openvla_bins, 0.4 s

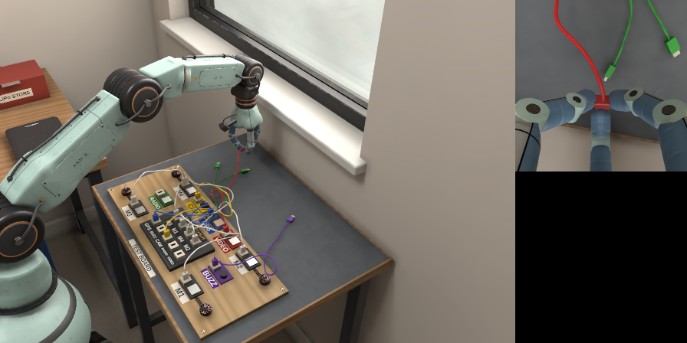R -33 -72 1449, 0 79 61, -30 -58 76, 10, tips 0 -13 146, 12 9 146, -10 5 145. Base. Camera 934, 0 -79 -61

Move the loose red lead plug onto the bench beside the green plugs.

114 106 157 144 81 79 0 128 128 128 128 128 128 128 128 128 128 128 128
